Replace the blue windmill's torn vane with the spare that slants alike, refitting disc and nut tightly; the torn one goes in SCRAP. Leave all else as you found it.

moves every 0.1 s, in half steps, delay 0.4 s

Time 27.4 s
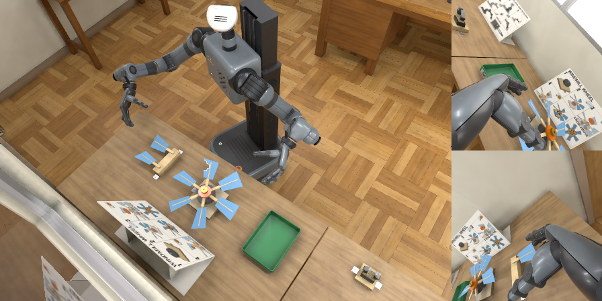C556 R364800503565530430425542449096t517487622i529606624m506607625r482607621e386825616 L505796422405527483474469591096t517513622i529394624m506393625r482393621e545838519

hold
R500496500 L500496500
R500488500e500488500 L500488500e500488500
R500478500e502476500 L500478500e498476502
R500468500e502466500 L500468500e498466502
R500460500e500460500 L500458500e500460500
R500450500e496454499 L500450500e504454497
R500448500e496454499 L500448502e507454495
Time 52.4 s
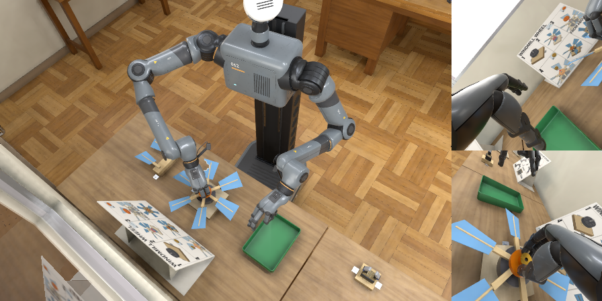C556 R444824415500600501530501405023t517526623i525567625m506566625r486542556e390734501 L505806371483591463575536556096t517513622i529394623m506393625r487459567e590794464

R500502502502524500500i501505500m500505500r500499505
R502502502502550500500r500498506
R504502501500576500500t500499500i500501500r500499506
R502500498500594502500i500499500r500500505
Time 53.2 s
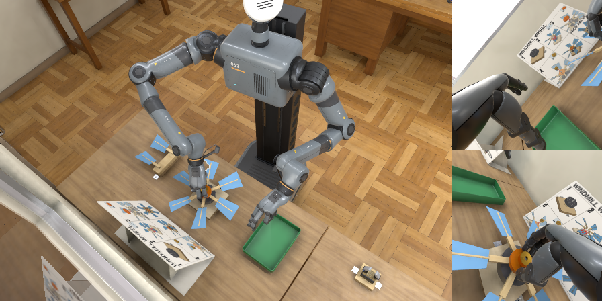C556 R443824415501600501477502403036t517521623i526573625m506572625r487540565e392740499 L505806371483591463575536556096t517513622i529394623m506393625r487459567e590794464

R504502501502602502500e560512423
R504502501502600502500e562472413
R502498498502600502500e562468423
R500498498502600502500e560474437
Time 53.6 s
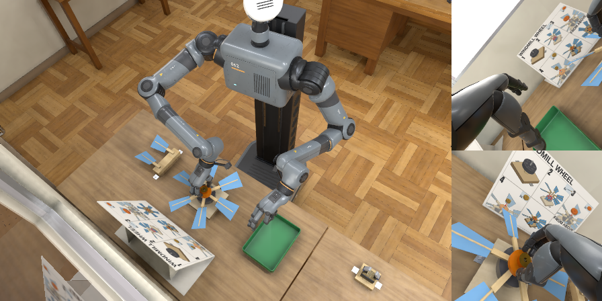C556 R443823415501600500416501446035t517521623i526572625m506572625r487540566e401751488 L505806371483591463575536556096t517513622i529394623m506393625r487459567e590794464

R500500500502600502500e557472447
R500500500502600500500e552472456
R500498500502600500500e544488469
R498498498500600500500e533504482
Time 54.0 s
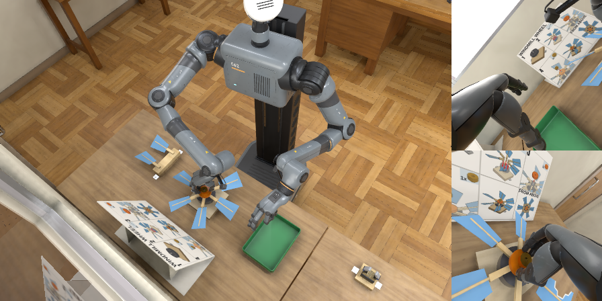C556 R444824415501600500400501509035t517521623i526572625m506572625r487540566e411747475 L505806371483591463575536556096t517513622i529394623m506393625r487459567e590794464

R498498498500600500500
R498500500500600498500
R500500502500600498500
R498500502500598500500
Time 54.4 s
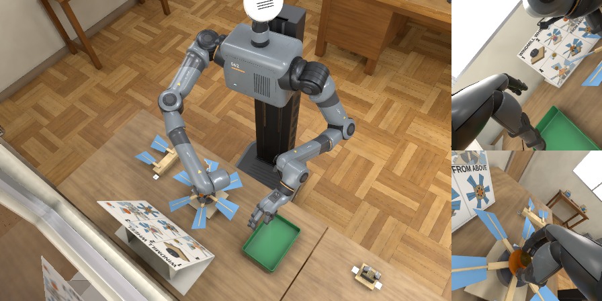C556 R444823415499600501435499576035t517521623i526572625m506572625r487540566e422743466 L505806371483591463575536556096t517513622i529394623m506393625r487459567e590794464

R498500502500598500500
R498502502500600500500
R498500502500598500500
R498500500498598500500
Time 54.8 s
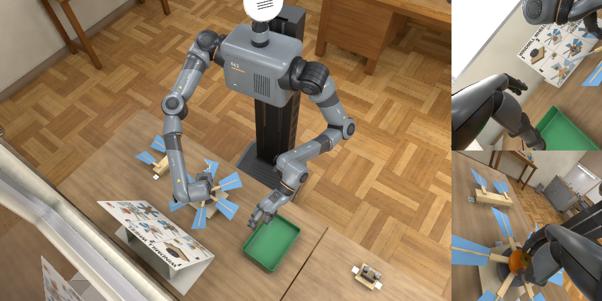C556 R443823414500600501515499599035t517521623i526572625m506572625r487540566e423750467 L505806371483591463575536556096t517513622i529394623m506393625r487459567e590794464

R500500500498600500500
R500498502498596500500
R500498502498582498500
R500498502498562498500
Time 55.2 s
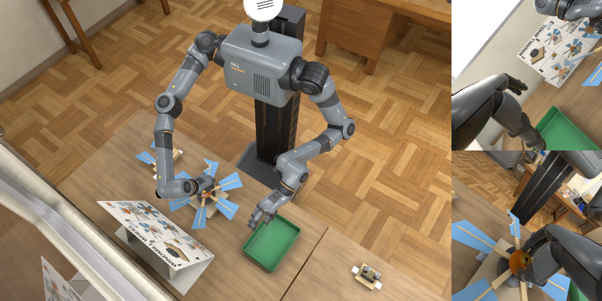C556 R443824414499600501579500561035t517521623i526572625m506572625r487540566e412755477 L505806371483591463575536556096t517513622i529394623m506393625r487459567e590794464

R500500502498534500500
R502500500
hold
R500500500500500500500
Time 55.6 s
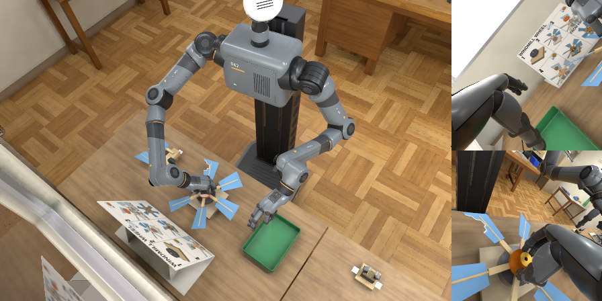C556 R443823415500600501600500503035t517521623i526572625m506572625r487540566e402759492 L505806371483591463575536556096t517513622i529394623m506393625r487459567e590794464

hold
Rt500503500i500496500m500497500
Rt500505500i499493500m500495500
R500502502m500495500
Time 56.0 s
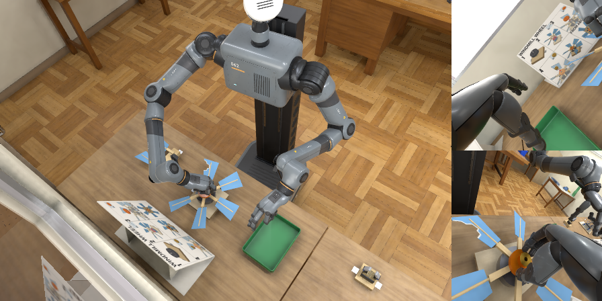C556 R443823415500600501600500498035t517521623i526572625m506572625r487540566e401759493 L505806371483591463575536556096t517513622i529394623m506393625r487459567e590794464

Rt500504500m500495500
Rt500504500i500499499m500498500
Rt500504500m500500499
R498502502500496500500t500505499i499494499m500496499 L498500500
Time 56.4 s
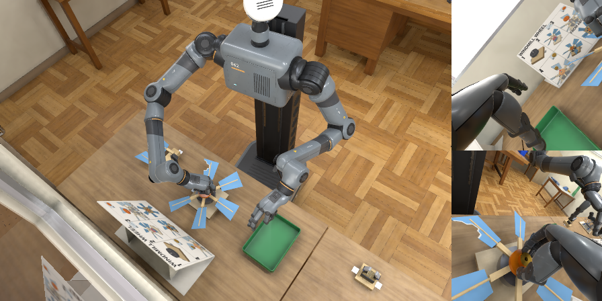C556 R443824415500600501600500498027t517525623i525568625m506568625r487540566e401759494 L505806371483591463575536556096t517513622i529394623m506393625r487459567e590794464

R498500502500476500500t501511497i499490498m500492497r500500497
R500500500500450500500t501516495i499487497m500489496
R500502500500424500500r500500497
R500500500500408500500i499489497m500491497r500500497
R500500500500400502500t502516495r500500497
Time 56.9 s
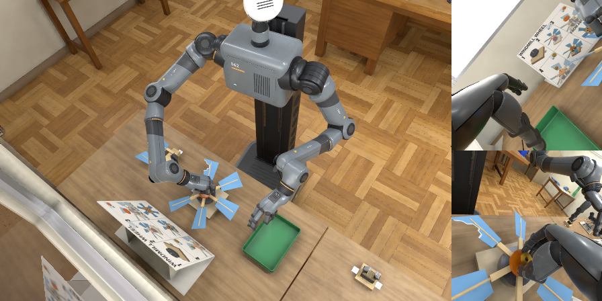C556 R443824415500600500600500502023t517528624i525567625m506567625r487540566e402759492 L505806371483591463575536556096t517513622i529394623m506393625r487459567e590794464

R500500498500400502500i499490497r500500497
R500500498500400500500r500500497
R502500500500400500500
R502500500500400502500r500501498
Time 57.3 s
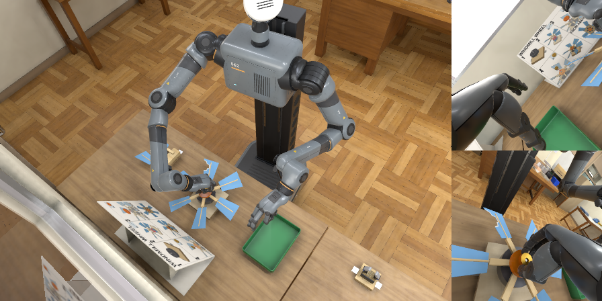C556 R443824415500600500582500558021t516528623i525565625m506566624r487540562e412755477 L505806371483591463575536556096t517513622i529394623m506393625r487459567e590794464

R502500498500400502500
R502500500500400500500
R504500501500400500500t502517495r500501499
R504500501500400500500
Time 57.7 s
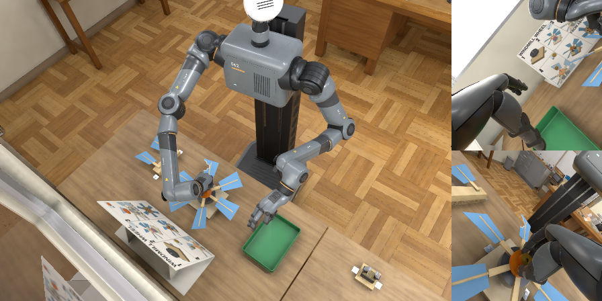C556 R443824415501600500518499598021t517527623i525565625m506565624r487540559e423749467 L505806371483591463575536556096t517513622i529394623m506393625r487459567e590794464

R504500501500400500500
R504500502498402500500
R504500502500402498500
R502500502500400498500
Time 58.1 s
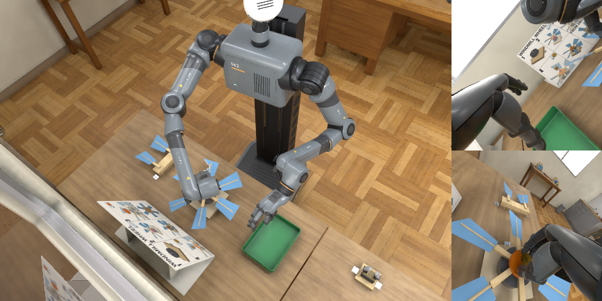C556 R443824415500600501445499584021t517527623i525565625m506565624r487542557e423741464 L505806371483591463575536556096t517513622i529394623m506393625r487459567e590794464

R502500502500400498500
R502500502500400500500
R501500504500400498500
R501498504500402498500
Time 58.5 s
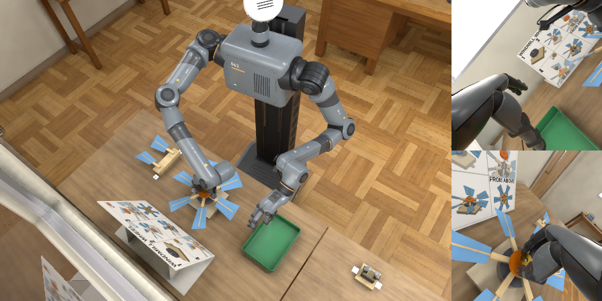C556 R443824414499600501403499523021t517527623i525565625m506565624r487542557e417731467 L505806371483591463575536556096t517513622i529394623m506393625r487459567e590794464

R499498504498402498500
R499500504498400498500
R499498504500400498500
R499498504500402498500
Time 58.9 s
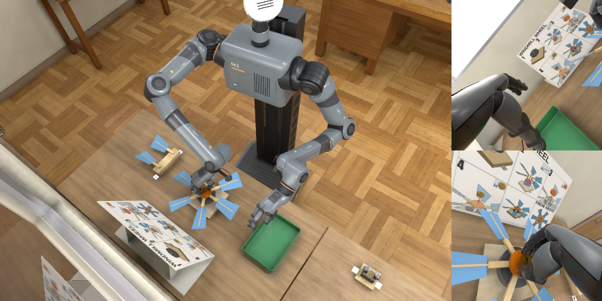C556 R443824415499600501414500449021t518527623i525565625m506565624r487542557e409721473 L505806371483591463575536556096t517513622i529394623m506393625r487459567e590794464

R499498504500404498500
R499498504501418496500e521448495
R500498502501436496500
R500498502500464498500
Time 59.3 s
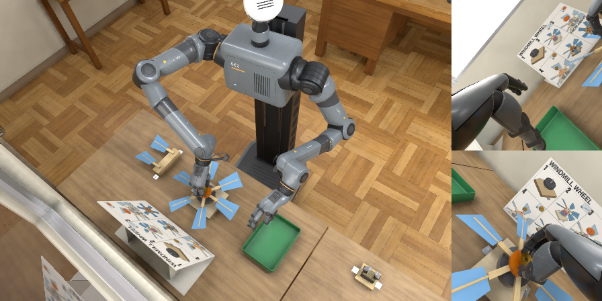C556 R444824415499600501473500404021t518527623i525565625m506565624r487542557e402713482 L505806371483591463575536556096t517513622i529394623m506393625r487459567e590794464

hold
hold
hold
R500500502500500500500
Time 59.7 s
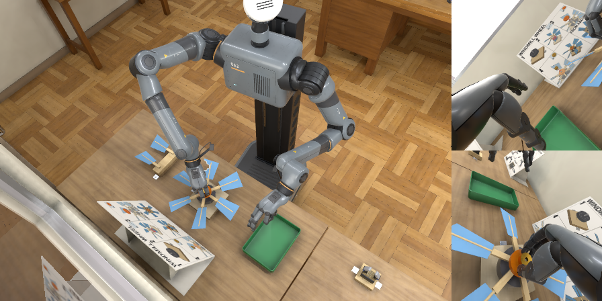C556 R443824415499600501528501404021t518528623i525566625m506565624r487542557e408703479 L505806370483591463575536556096t517513622i529394623m506393625r487459567e590794464

hold
Rt500516495m500493497r500501499
hold
Rt500514497i499491498m500494498
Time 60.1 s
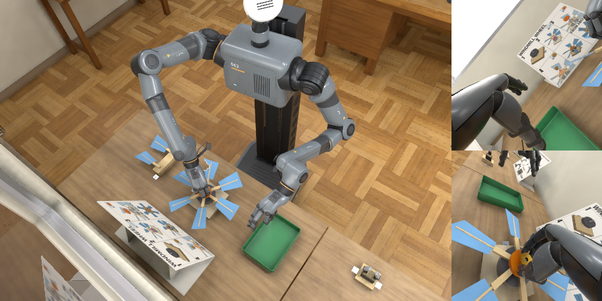C556 R443824415499600501530501405021t518528623i525566625m506565624r487542557e408703479 L505806370483591463575536556096t517513622i529394623m506393625r487459567e590794464

Rt500506499i500496499m500497499
R498498500500502498500t501500500i500501500m500499500r500499501
R498498502t501499500m500501500
R498498502500504498500t500498500i500501500m500501500
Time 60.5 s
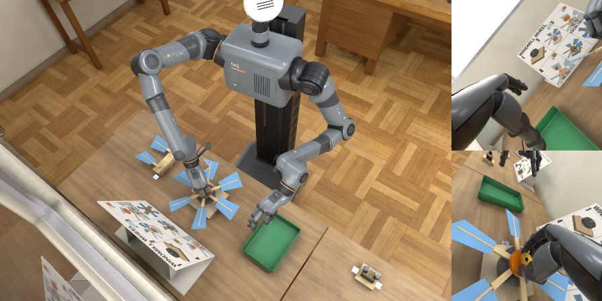C556 R443824415499600500531501405021t517528623i525566625m506566624r486543556e408703479 L505806370483591463575536556096t517513622i529394623m506393625r487459567e590794464

R500500502500522498500t500498500i500501500m500502500
R500502502500546500500t500495500i500504500m500504500
R500500502500570500500t499496500i501506499m500504500r500499504e460560527
R498498500500590500500m500503500r500498506
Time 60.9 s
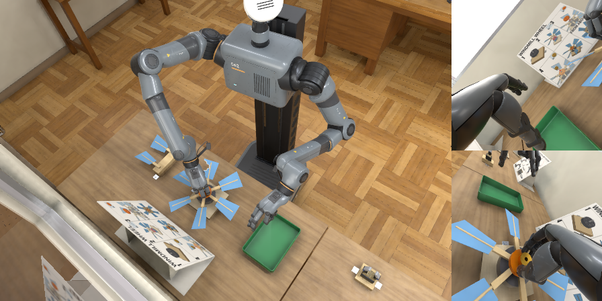C556 R443823415499600500530501404025t518526623i525568625m506568625r487542557e407703480 L505806371483591463575536556096t517513622i529394623m506393625r487459567e590794464

R502498498500598500500i500502499r500498506
R506500497500600500500i500499500r500499505e525540459
R504502497500600502500r500500504
R502502498500600502500
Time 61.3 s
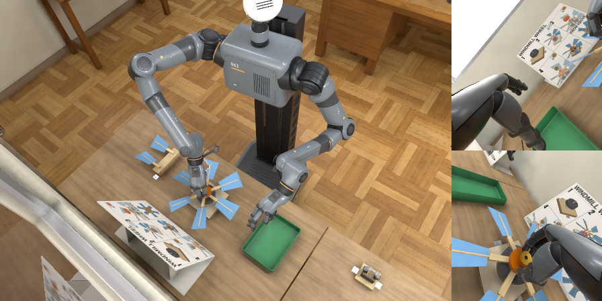C556 R443823416500600501480501402034t517522623i526574624m506572625r487541561e400715484 L505806371483591463575536556096t517513622i529394623m506393625r487459567e590794464

R502500500500600500500
R502500500502600500500
R502502498502600500500
R504502497500600500500
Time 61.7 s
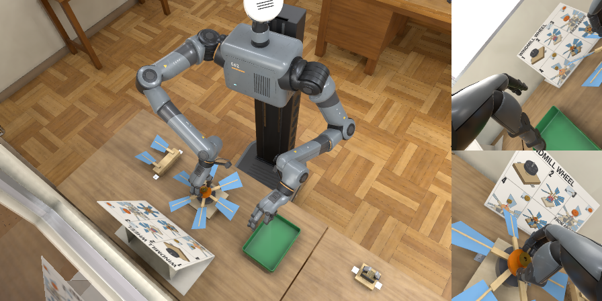C556 R443823415500600500418500443035t517522623i526573624m506572625r487540566e407724475 L505806371483591463575536556096t517513622i529394623m506393625r487459567e590794464

R502502498500598502500
R500500500502598500500
R500500500502598500500
R500502500500598500500e528526489
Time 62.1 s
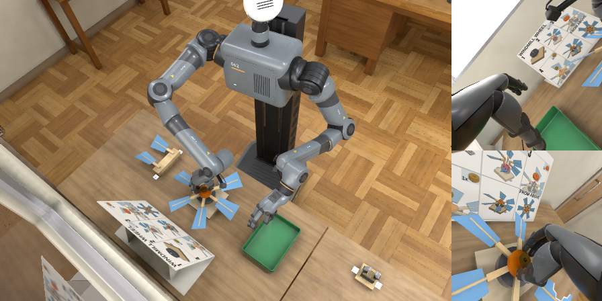C556 R443823415500600500401500517035t517522623i526573624m506572625r487540566e416734468 L505806371483591463575536556096t517513622i529394623m506393625r487459567e590794464

R500502500500598500500
R498500498500598500500
R498500500500598500500
R498500502498598500500
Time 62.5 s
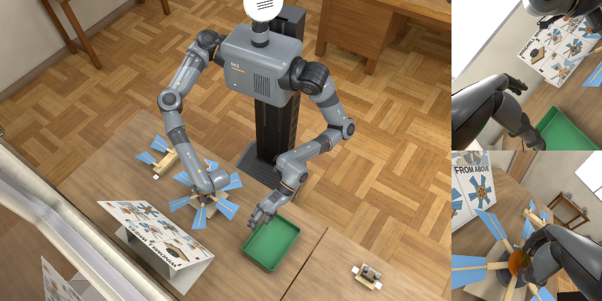C556 R443823415500600501433499574035t517521623i526573624m506572625r487540566e421742466 L505806371483591463575536556096t517513622i529394623m506393625r487459567e590794464

R498500502498598500500
R498500502500600500500
R498500502500598500500
R498500500500598500500
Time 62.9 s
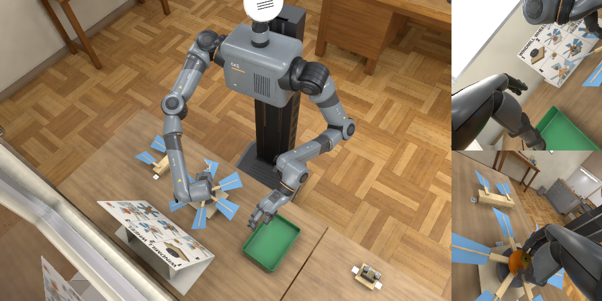C556 R444823415500600501502499600035t517521623i526573624m506572625r487540566e424748466 L505806371483591463575536556096t517513622i529394623m506393625r487459567e590794464

R498500500498600500500
R498500502498598500500
R500498502498584500500
R502498502498568500500
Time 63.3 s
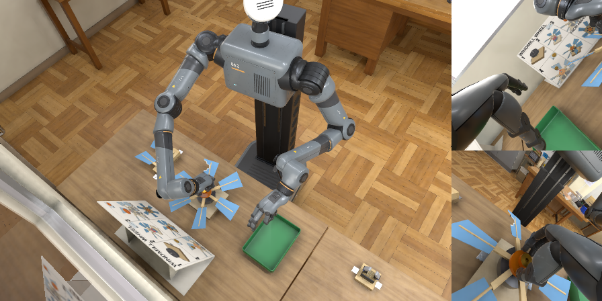C556 R443824415500600501577499564035t517521623i526573624m506572625r487540566e413755477 L505806371483591463575536556096t517513622i529394623m506393625r487459567e590794464

R502498500498542500500
hold
hold
L500500500
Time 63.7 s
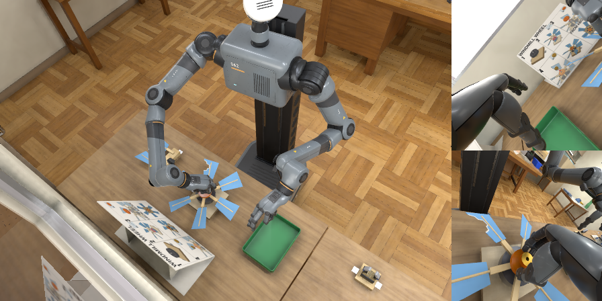C556 R443823415499600501600500504035t517521623i526573624m506572625r487540566e402759492 L505806371483591463575536556096t517513622i529394623m506393625r487459567e590794464

Rt500501500i500499500m500498499
Rt500504500i500496500m500494499
R502500500m500495500
Rt500504500i500496500m500496500
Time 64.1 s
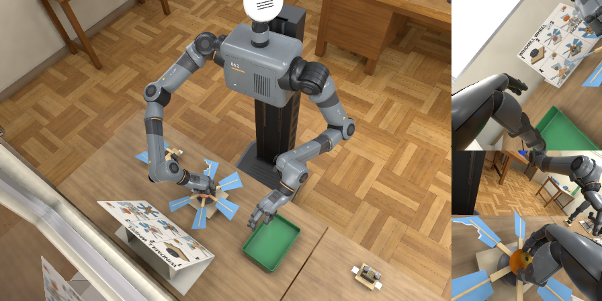C556 R443823415500600501600500498035t517521623i526573624m506572625r487540566e400759494 L505806371483591463575536556096t517513622i529394623m506393625r487459567e590794464

Rt500503500i500496500m500501500
Rt500503500i500496500m500502500
Rt499500500i500501500m500499500
R500500500500480500500t500507498i500497499m500495499r500500499
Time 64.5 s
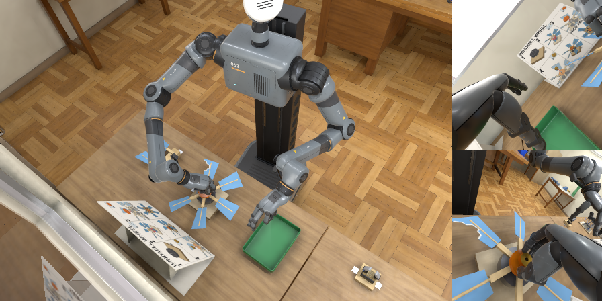C556 R443823415500600501600500498027t517525623i526569624m506568624r487540566e401759494 L505806371483591463575536556096t517513622i529394623m506393625r487459567e590794464

R500500500500454500500t501514496i499493498m500492497r500500497
R500500498500430500500t501512497i500494499m500493498
R502500498500410500500r500500497
R502500498500402500500t501512497i500494499r500500497
R502500500500400502500t500514496m500493498r500500497
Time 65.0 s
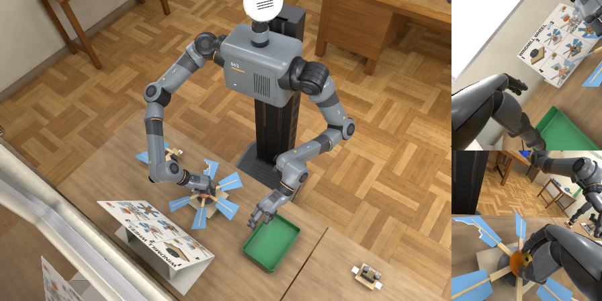C556 R443823415500600500600500504025t517527623i525568624m506568624r487540566e401759492 L505806371483591463575536556096t517513622i529394623m506393625r487459567e590794464

R502500500500400502500t500515496i500493498r500500497
R502500500502400502500r500500497
R504500501500400502500
R504500501500400502500
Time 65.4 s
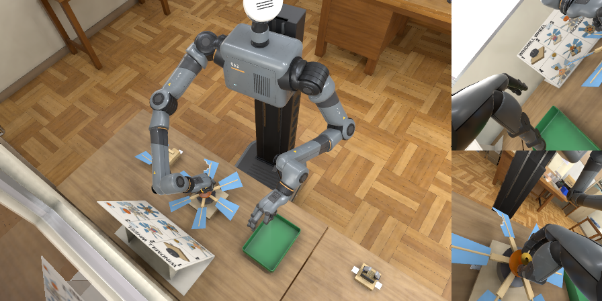C556 R443823415501600500578499562022t518528623i525566624m506566624r487540562e412755478 L505806371483591463575536556096t517513622i529394623m506393625r487459567e590794464

R504500501500398500500r500501499
R504500502500400500500
R504500502500400502500
R504500502500398502500r500501499
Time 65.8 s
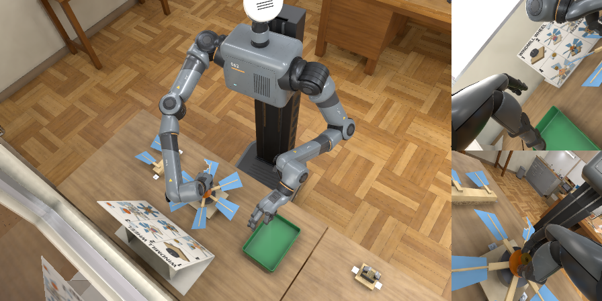C556 R443823415500600500504500600022t518528623i525566624m506566624r487540558e424747466 L505806371483591463575536556096t517513622i529394623m506393625r487459567e590794464

R502500502500398500500
R501500504500400500500
R501500504500400500500
R501500504500400500500
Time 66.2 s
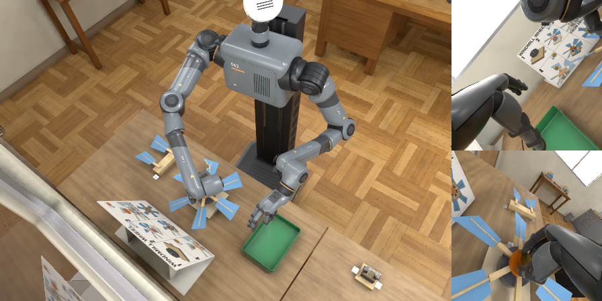C556 R443823414500600500434499575022t518528623i525566624m506566624r487541558e422739464 L505806370483591463575536556096t517513622i529394623m506393625r487459567e590794464

R501500504500400498500
R499500504500400498500t499515495r500501499
R499498504500400500500
R499498504498400500500
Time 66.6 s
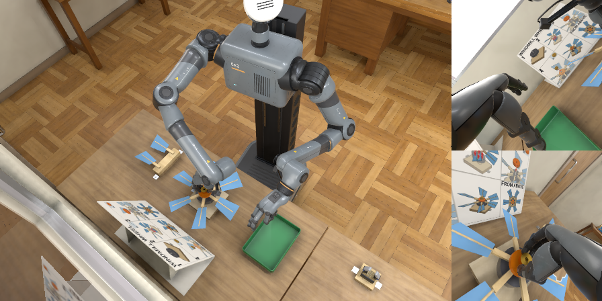C556 R444823414499600501400499508022t518528623i525566624m506566624r487542557e416729467 L505806371483591463575536556096t517513622i529394623m506393625r487459567e590794464

R498498504498400498500
R498498504500400498500
R498498504500400498500
R498498504500402498500
